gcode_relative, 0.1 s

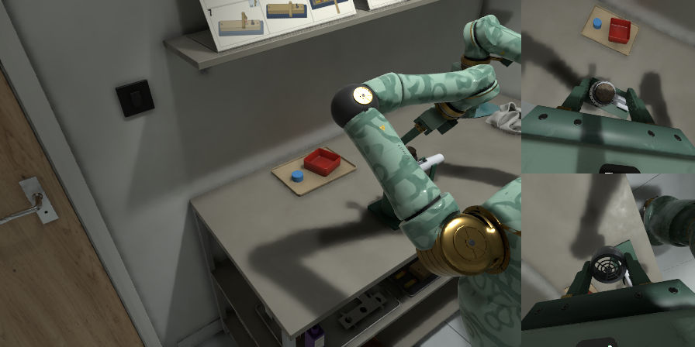R 560 -89 278, 1 -2 -100, -100 -7 -1, 55. L 480 113 275, 49 29 -82, 51 -86 0, 64. Base. Camera -269 629 802, 80 -11 -59, -20 -98 -8

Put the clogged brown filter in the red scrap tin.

T1 G91 G1 X0.0 Y0.0 Z0.0 A0.0 B0.0 C0.0 S45.7
T2 G91 G1 X-0.3 Y0.2 Z-6.6 A0.0 B0.0 C0.0 S61.3
